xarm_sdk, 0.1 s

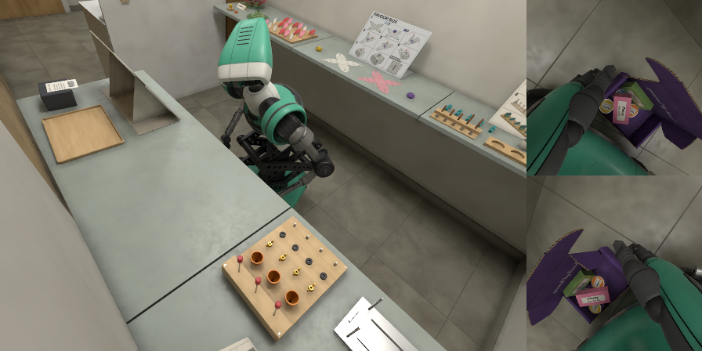R 261 -159 297, 17 88 -44, 33 -47 -82, 29, tips 56 104 74, 26 143 97, 4 153 102, -18 145 97, -40 123 85. L 269 144 302, 16 -89 -43, -32 -46 83, 30, tips 56 -104 75, 27 -144 97, 4 -153 102, -18 -145 97, -40 -123 85. Base. Camera 763 920 1574, -42 -54 -73, -85 52 11
right.set_servo_cartesian([261.0, -158.7, 296.8, -118.4, -21.6, 0.2])
right.set_gripper_position(261)
right.move_thumb(55.7, 103.6, 74.3)
right.move_index(26.4, 143.2, 96.7)
right.move_middle(4.1, 153.0, 102.0)
right.move_ring(-17.6, 145.1, 97.3)
right.move_little(-39.9, 122.6, 85.0)
left.set_servo_cartesian([269.3, 143.8, 301.9, 117.8, -21.0, -0.5])
left.set_gripper_position(262)
left.move_thumb(55.6, -103.7, 74.8)
left.move_index(27.0, -143.6, 96.9)
left.move_middle(4.3, -153.0, 101.6)
left.move_ring(-17.7, -144.7, 97.2)
left.move_little(-40.1, -122.8, 85.2)
base.move(0.0, 0.0, 0.0)

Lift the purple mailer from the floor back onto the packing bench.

right.set_servo_cartesian([263.4, -158.3, 285.3, -118.6, -22.2, 0.3])
right.set_gripper_position(260)
right.move_thumb(55.9, 104.2, 74.5)
right.move_index(26.3, 143.3, 96.7)
right.move_middle(4.1, 153.1, 101.9)
right.move_ring(-17.6, 144.8, 97.6)
right.move_little(-39.8, 122.3, 85.5)
left.set_servo_cartesian([271.7, 144.0, 291.0, 117.6, -21.6, -0.4])
left.move_thumb(55.8, -104.1, 75.0)
left.move_index(27.1, -143.2, 97.3)
left.move_ring(-18.0, -145.0, 97.9)
left.move_little(-40.0, -122.9, 85.1)
base.move(0.0, -0.1, 0.0)
